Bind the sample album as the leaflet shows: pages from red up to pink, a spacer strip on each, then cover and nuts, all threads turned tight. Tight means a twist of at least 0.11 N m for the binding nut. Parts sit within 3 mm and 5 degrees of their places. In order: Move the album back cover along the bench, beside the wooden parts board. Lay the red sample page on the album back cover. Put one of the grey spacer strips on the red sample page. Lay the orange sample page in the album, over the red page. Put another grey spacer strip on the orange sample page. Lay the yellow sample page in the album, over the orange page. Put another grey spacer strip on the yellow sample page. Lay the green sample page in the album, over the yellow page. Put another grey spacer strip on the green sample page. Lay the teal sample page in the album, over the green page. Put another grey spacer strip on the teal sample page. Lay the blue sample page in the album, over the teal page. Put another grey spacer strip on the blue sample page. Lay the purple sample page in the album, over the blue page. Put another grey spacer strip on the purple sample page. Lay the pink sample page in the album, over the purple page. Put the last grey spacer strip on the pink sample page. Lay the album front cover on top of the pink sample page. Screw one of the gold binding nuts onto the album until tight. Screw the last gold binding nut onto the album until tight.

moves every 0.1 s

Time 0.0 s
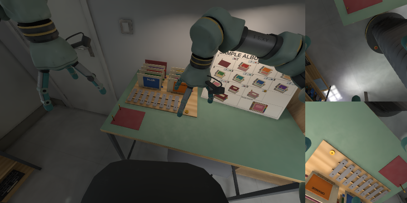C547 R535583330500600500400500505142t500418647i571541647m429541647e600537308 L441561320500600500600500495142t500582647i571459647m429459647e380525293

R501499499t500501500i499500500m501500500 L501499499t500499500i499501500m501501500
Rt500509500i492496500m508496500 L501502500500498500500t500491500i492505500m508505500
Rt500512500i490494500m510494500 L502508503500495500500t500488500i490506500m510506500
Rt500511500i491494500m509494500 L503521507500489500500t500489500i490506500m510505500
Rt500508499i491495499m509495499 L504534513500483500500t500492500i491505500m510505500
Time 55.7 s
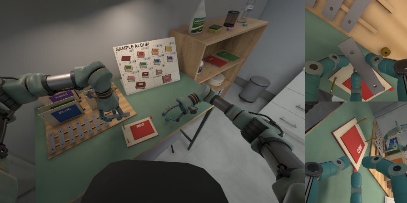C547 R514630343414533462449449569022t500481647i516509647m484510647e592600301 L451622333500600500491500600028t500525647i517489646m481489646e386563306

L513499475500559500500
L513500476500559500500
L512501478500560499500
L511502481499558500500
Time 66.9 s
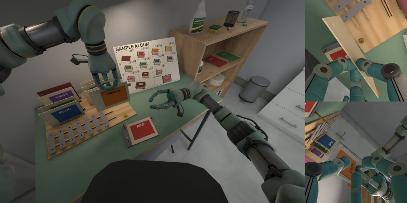C547 R497607341409500459509403478022t500481647i516509647m484510647e582606301 L454586343500600497452503588000t500508646i506496645m495496646e394541310

L542517464482507490500
R500498498 L532513473486505492500
L522508481491504494500e512522509
L511504489495502497500e507514505
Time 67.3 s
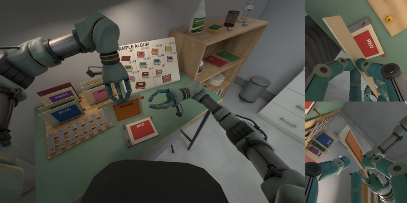C547 R497606341409500459511404476022t500481647i516509647m484510647e582606301 L466591333509597479459523588000t500508646i506496645m495496646e400550315

hold
hold
hold
hold
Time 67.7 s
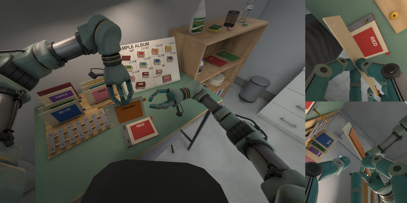C547 R497606341409500459511403476022t500481647i516509647m484510647e582606301 L468592331510597476461526588000t500508646i506496645m495496646e401552315

R497498496499501499500 Lt500481488i478514483m522515482
R494498494 Lt500480487i477514481m523515481
R488498490498502499500
R483498488e492511495 Lt500480487
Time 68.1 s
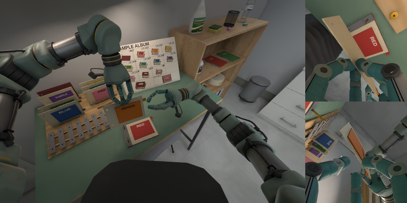C547 R494606339408500460509403478022t500481647i516509647m484510647e582607301 L468592331510597476461526588000t500508646i506496645m495496646e400552315

R480498487
R479498489
R480499490
R481499491
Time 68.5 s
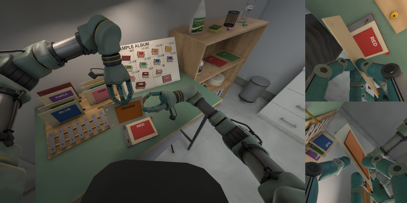C547 R487606336408500461509403478022t500481647i516509647m484510647e579611299 L468592331510597476461526588000t500508646i506496645m495496646e401552315

R485499492
R489498494t500505500i496498500m504497500
R495498496m505497500
Rt500505500i496497500
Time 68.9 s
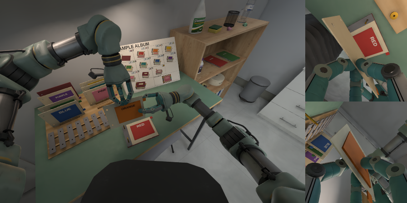C547 R483606334408500461509403478015t500485647i514508647m487508647e577612299 L468592331510597476461526588000t500508646i506496645m495496646e401552315

Rt500505500i495497500m505497500
Rt500505500m505497500
Rt500505500i495497500m505497500
Rt500500499i499500499m506497499
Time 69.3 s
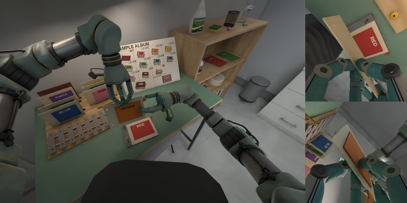C547 R484606334408500461509403478007t500489647i511506648m491505648e577612299 L468592331510597476461526588000t500508646i506496645m495496646e401552315

Rt500502499i497498498m503498498
Rt500510495i487493492m512494492
Rt500518491i477487485m521489485
Rt500521487i472484479m525487480 Lm523516480
Ri473483479m524488482
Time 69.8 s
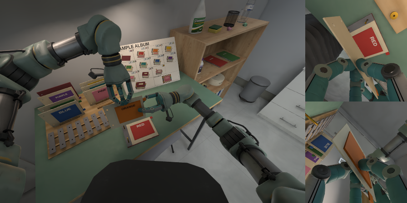C547 R484606334408500461509403478000t500493645i509506646m494502645e577612299 L468592331510597476461526588000t500508646i506496645m495496646e401552315

Rm523489482
hold
Rt500518489 Lt500485491i482511487m518513486
Lt500495497i494504496m506505496
Lt500501500i501500500m499500500
Ri474482479m523490483 Lt500502500i502499500m498499500
Lt500502500i502498500m497498500
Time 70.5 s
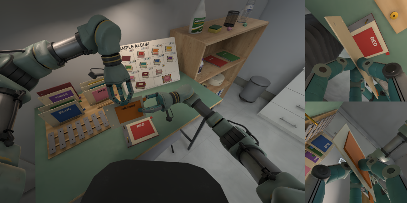C547 R484606334408500461509403478000t500493645i510506646m494502645e577612299 L468592331510597476461526588003t500511647i507495646m493495646e401552315

Lt500503500i503498500m497498500
Lt500507499i506497500m492496500
Lt500506500i506497501
Rm524491483 Lt500504500i505498501m495498501
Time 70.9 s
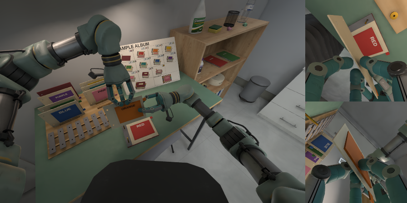C547 R484606334408500461509403478000t500493645i510506646m494502645e577612299 L468592331510597476461526588015t500517646i512492646m488492646e401552315

hold
L501497499
L500491501m499500500
Rt501518489i474481479m524492484 L499483503
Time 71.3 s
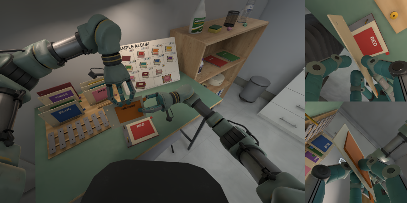C547 R484606334408500461509403478000t500493645i510506646m494502645e577612299 L468591331510597476461526588019t500518647i515491646m485491647e401551315

L498477505
R500499498499500500500 L498476505
R501500498497501498500 L499483503
R503501499494501497500 L500491500
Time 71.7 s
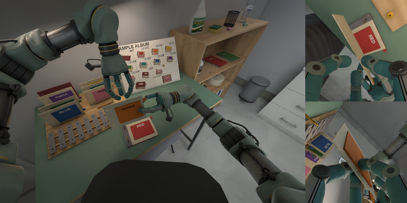C547 R484606334408500461509403479000t500493645i510506646m495502645e577613299 L467584333510597476461526588019t500518647i515491646m485491647e401545315

R506504499488501493500
R509506499483501490500t501518489i474481478m524493484
R511509499477502487500
R513510499473503485500
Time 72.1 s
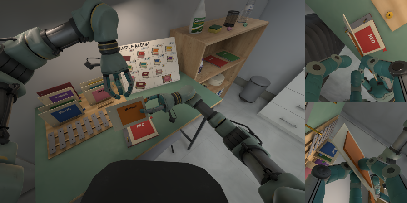C547 R486608335407503462498400497000t500493645i510506646m495502645e580612298 L467583333510597476461526588019t500518647i515491646m485491647e402545315

R514512499470503483500t500518488i473485480m524487481
R514512500469502482500 L500500499500499500500t500504500i504498500m496498500
R514512500468502482500 L497504500499494501500t500513500i512494500m489494500
R514512500468503482500i474484480m524488481 L493510501499486503500i511494500
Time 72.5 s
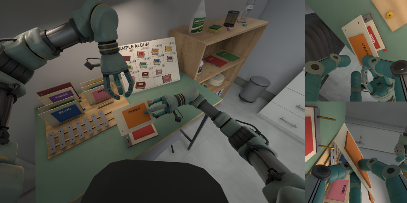C547 R491613335408509463477409534000t500493645i509506646m494502645e584610298 L467584334510597476459526588027t500522647i518490646m481489647e401545315

R514511500469503482500 L486522503498474506500
R514511500470503483500 L479532505497464509500
R512510500473502485500 L472543507495458510500
R511510500476502486500 L468550508495456511500
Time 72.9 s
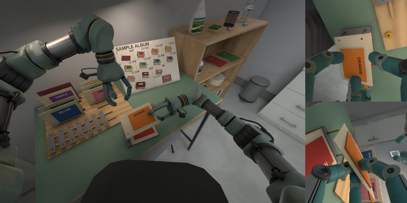C547 R496618335409515462462434565000t500493645i509506646m494502645e588607298 L460594335511597476428524565044t500531647i526485647m474485647e396553313

R508506499482501490500 L466554508496456511500
R505504499488501493500 L465555508497456511500
L463553509501455512500
R501499498 L463551509505455513500
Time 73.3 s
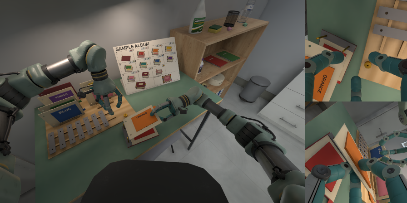C547 R498620336410517460457450575000t500493645i509506646m494502645e589605299 L448614339510597478402514517045t500531647i526485647m474485647e388566307

L464545508510455513500
R501499498500500500500 L468538506513456512500
L475527504513463510500
L484517503511473507500
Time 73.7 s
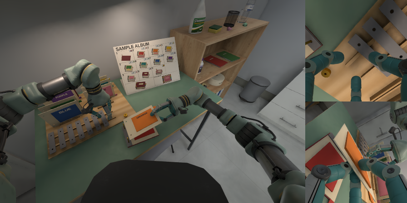C547 R498620336410518460457451576000t500493645i509506646m494502645e589605299 L437627342504600492404502470045t500531647i526485647m474485647e381576299

L492508502507485504500
hold
hold
hold
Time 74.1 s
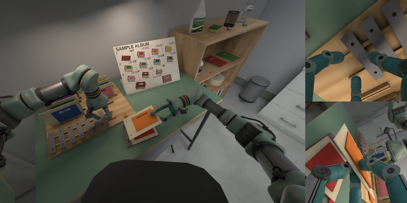C547 R498621336410518460457451576000t500493645i509506646m494502645e589605299 L434631343500600501412500453045t500531647i526485647m474485647e380578297

R499499498500500501500 L501501498
R497501496501501502500 L501504498
R493504495501501504500 L501508498
R491506494502502505500 L501511499
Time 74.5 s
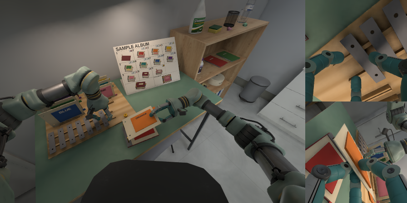C547 R497622335409515461459449576000t500493645i509506646m494502645e588606298 L434633343500600500412500453045t500531647i526485647m474485647e380578297

R492506494502501505500 L501511499
R494504495 L500510499
R497503497501501502500 L500508499
R499503498 L501506499
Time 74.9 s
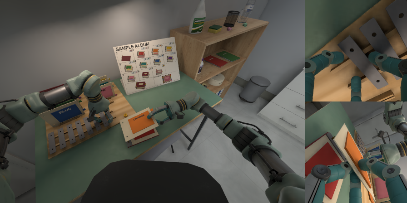C547 R494624334408512462462446575000t500493645i509506646m494502645e587610297 L434637343500600500411500453045t500531647i526485647m474485647e381581297

R501503499 L501504499
R501503499e494503500 L501503499
R501503499
R500504498
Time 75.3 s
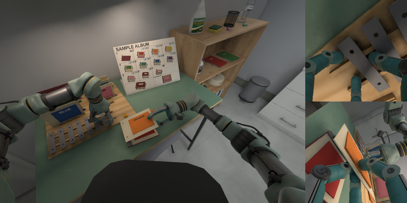C547 R494625334408512463462446575000t500493645i509506646m494502645e586611296 L434639343500600500411500453045t500531647i526485647m474485647e381582296

R500504498
R500504498
R501503499
R501503499
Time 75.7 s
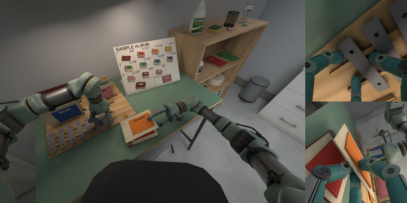C547 R494627334408512463462446575000t500493645i509506646m494502645e585612296 L434639343500600500411500453045t500531647i526485647m474485647e381582296

hold
hold
hold
R500500498500500499500t500516490i477485483m521489484 Lt500496500i496502500m504502500
R500502498501500498500t500513493i481488487m517492488 Lt500495500m504503500
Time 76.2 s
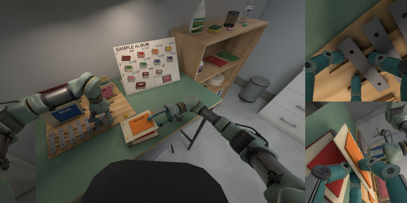C547 R494628334408512463462446575000t500493645i509506646m494502645e585612296 L434639343500600500411500453044t500530647i526485647m474485647e381582296

R500507498502500496500t500510495i484490490m514494491 Lt500495500i496502500m504503500
R500510498503500495500t500508496i487491492m511495493 Lt500495500i496502500m504503500
R500512498503500493500t500507496i488492493m510496494 Lt500495500i496502500m505502500
R500512499504500492500t500506496i490493494m509497495 Lt500500499i496503500m502501500
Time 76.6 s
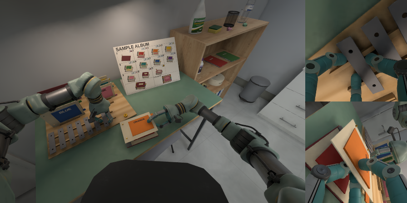C547 R494632334409518463459446574002t500492646i510506647m493502646e585611296 L434639343500600500411500453034t500525647i521487647m479488647e381582296

R500511499504500490500t500506497i491494495m508498496 Lt500501500i495503500m500500499
R501510499504500490500t500506497i492494496 Li495504499
R501507499504500491500m507499496 Lt500498499i499501499m502502499
R501505499503500494500t500504498i493495497m505499497 Lt500493498i496503498m507504498
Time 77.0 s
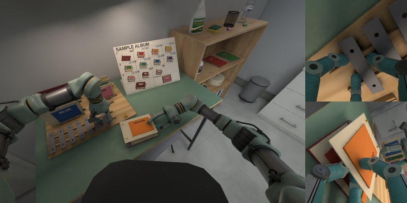C547 R494636334412531464453448571004t500491646i512507647m493501646e586609297 L434639343500600500411500453032t500526647i519489647m480488646e381582296

R501503499502500496500t500501499i497498498m502500499 Lt500494498i497502498m506503499
Rt500499500i499499499m499501500 Lm503503499
Rt500498500i500499499m498501500 Li497503498
Rt500497500i501500499m497502500
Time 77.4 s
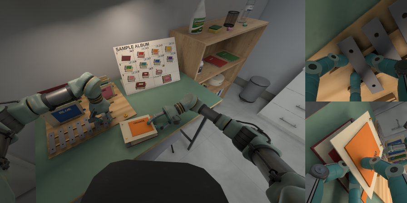C547 R495637334412533464452448571008t500489646i514509647m492501646e587609298 L434639343500600500411500454029t500525647i518489646m482488646e381582296

R500498498t500496500i502500499m496503500
Rt500495500i502500499m494506501
Rt500495500m494507501
Rt500498500m495507501
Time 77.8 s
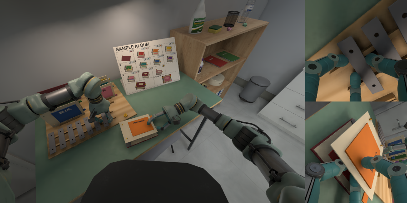C547 R494637334413533464452448571018t500483646i516509646m486507646e587609298 L434639343500600500411500454029t500525647i518489646m482488646e381582296

Ri499499500m496506501 Li498504499m501504499
Rm498504501
R503498500m501500500
R506498502
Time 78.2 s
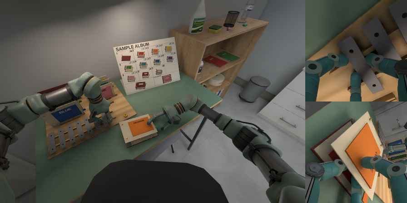C547 R495637334413533464452448571020t500484646i515509647m484510647e587609298 L434639343500600500411500454029t500525647i518489646m482489646e381582296

R512499504i498499500m503498500
R517499506i499500500m502498500 L501498499
R521499508 L501493499
R523497508t500497500i502501500m498501500 L501488499m501504499
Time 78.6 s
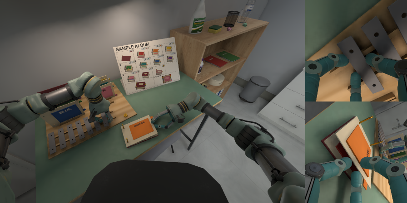C547 R500637336413533464452448571017t500484646i514508647m486508647e589607298 L434638343500600500411500453029t500525647i518489646m482489646e381582297

R524494509 L501484499i498504499
R525491509t500498500i502501500 L500484498500501500500
R525485509 L501486498500508500500i496503498m504502498
R524481509 L502488497499518500500
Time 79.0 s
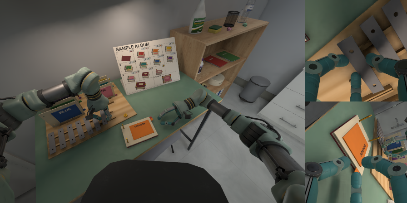C547 R509634340413533465452448571022t500481646i516509647m484510647e592603299 L434633343500600500409500458029t500525647i518489646m482489646e380579297

R520481507 L505488495500535500500m504503498
R515485505 L507484493500548500500
L509481491500556500500t500495498
L510478490500559500500i496504498m504503499
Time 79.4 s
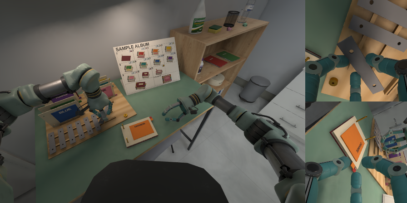C547 R514629342413533464452448571022t500481646i516509647m484510647e594600299 L436628341500600500401500513028t500525647i517489646m483489645e380573298

R501498499 L512480488500559500500
L514483487500560500500
L517488484500559500500m503504498
L519492483500560500500
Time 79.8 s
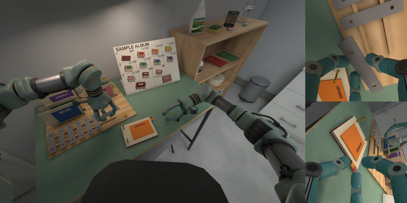C547 R514629343413533464452448571022t500481646i516509647m484510647e595600300 L441623337500600500428500570027t500525646i516489646m484489646e380566300

L520496481500559500500
L520498481500560500500
L520499481500559500500
L520499481500559500500
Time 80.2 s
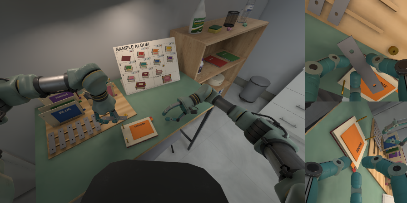C547 R514629343413533464452448571022t500481646i516509647m484510647e594600300 L448622330500600500501500600027t500526646i516489645m484489645e383562303

L520499481500559500500
L521500481500560500500
L519501482500560500500
L516502484500557500500
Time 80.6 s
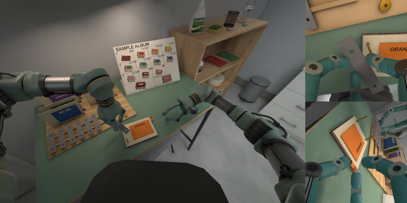C547 R514629343413533464452448571022t500481646i516509647m484510647e594600300 L455623324500600500568500574026t500526646i516489645m484489645e387559307

L512501489500547500500
L508500492500535500500
L504500495499520500500
hold
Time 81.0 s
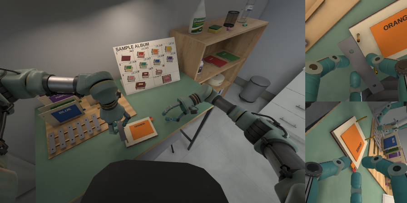C547 R514629343413533464452448571022t500481646i516509647m484510647e594600300 L458623322500600500591500541026t500526646i516489645m484489645e389556309

hold
hold
L501500500501499499500
L503503500
L505506501500500498500
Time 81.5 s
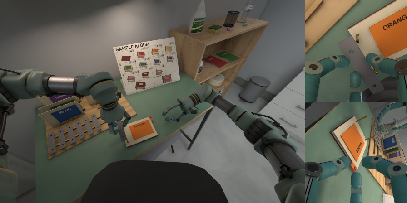C547 R514629343413533464452448571022t500481646i516509647m484510647e594600300 L458624322501600500591499541026t500526646i516489645m484489645e389557309

L506509502500500497500
L506508503
L505507502500500498500
L503504500
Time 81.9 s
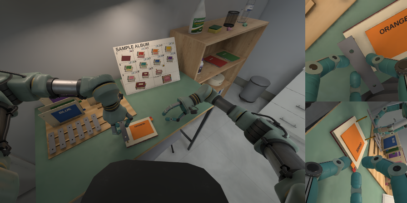C547 R514629343413533464452448571022t500481646i516509647m484510647e594600299 L460627323503600500591497541026t500526646i516489645m484489645e390559309

L501504499
L500503499
L500503499
L500503499
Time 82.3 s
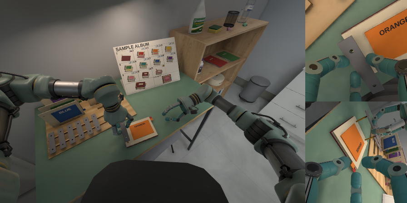C547 R514629343413533464452448571022t500481646i516509647m484510647e594600300 L461629323504600499591497541026t500526646i516489645m484489645e390560309

L500503499
L500503499
L500502499
hold
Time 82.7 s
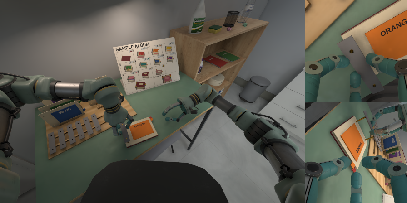C547 R514629343413533464452448571022t500481646i516509647m484510647e594600299 L460630323504600499591497541026t500526646i516489645m484489645e390561309

L500500499
hold
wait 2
L500501498
L500504498
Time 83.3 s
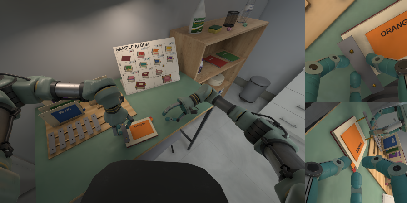C547 R514629343413533464452448571022t500481646i516509647m484510647e594600300 L460631323504600500591497541026t500526646i516489645m484489645e390562309

L500509498
L500512499
L501514499
L501514499
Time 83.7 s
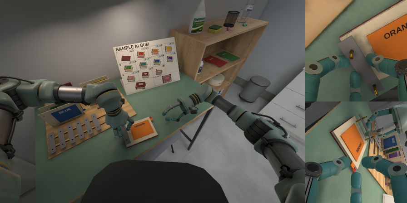C547 R514629343413533464452448571022t500481646i516509647m484510647e594600300 L461635323504600499591497541026t500526646i516489645m484489645e391564309

L500512499
L500509499t500496499i497503499m502502499
Lt500499500i499501500m501501500
Lt500501500i501500500m499500500
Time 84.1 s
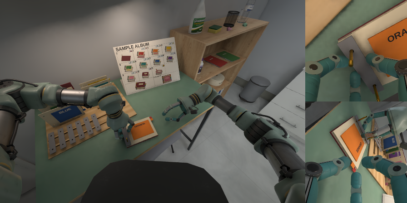C547 R514629343413533464452448571022t500481646i516509647m484510647e594600300 L461639323504600499591497541027t500526647i516489646m484489645e391567309

Lt500502500i502499500m498499500
Lt500503500i503498500m497498500
Lt500504500i504498500m496498500
hold
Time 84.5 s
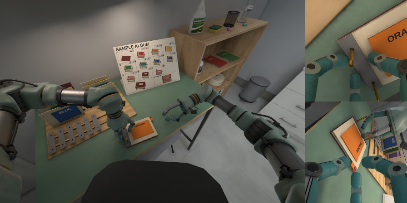C547 R514629343413533464452448571022t500481646i516509647m484510647e594600300 L461639323504600500591497541033t500529647i519487646m482487645e391567309

Li503498500m497499500
Lt500500499i504498500m496499500
Lm497499500
Lt500499500
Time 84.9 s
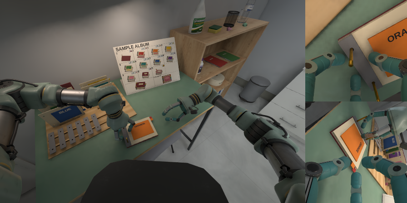C547 R514629343413533464452448571022t500481646i516509647m484510647e594600300 L461639323504600500591497541041t500530646i524485646m477486645e391567309

Li502500501m498499501
L500498499m498499501
L500492499m498500501
L499484499i501500500m498500500
L497471504501497500500
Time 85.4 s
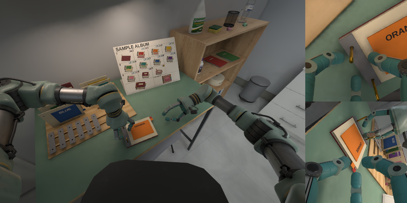C547 R514629343413533464452448571022t500481646i516509647m484510647e594600299 L460636323504600500591497541042t500530647i525485647m475485646e391565309

L492461510501492500500t500496500i496503500m503502500
L484454521501484499500t500489500i494504500m509505500
L476453532502476499500t500498500i498501500m501501500
L468457543503468499500t500495498i493504497m506504498
